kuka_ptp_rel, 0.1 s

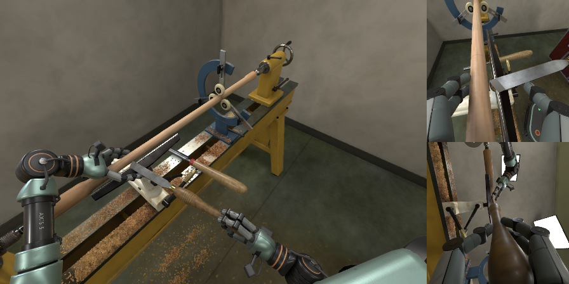R joints -45 9 119 -53 43 58, 339 -115 1116, 75 65 14, -9 -11 99, 12, tips 0 -15 143, 12 13 144, -12 15 146. L joints 24 9 93 -124 90 -149, 593 122 1135, 30 -72 -62, -94 -35 -5, 90, tips 0 54 145, 12 -53 147, -12 -53 146. Torso joints 896. Base. Head -17 46. Camera 129 -23 1659, 66 -21 -72, -29 -96 0

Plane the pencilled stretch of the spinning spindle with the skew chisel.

R: PTP_REL {A1 0.36, A2 1.03, A3 -0.20, A4 1.09, A5 -0.46, A6 -0.20}
R: GRIP(0.4)
L: PTP_REL {A1 0.40, A2 -0.68, A3 -0.47, A4 -0.69, A5 0.05, A6 -0.10}
L: GRIP(86.2)
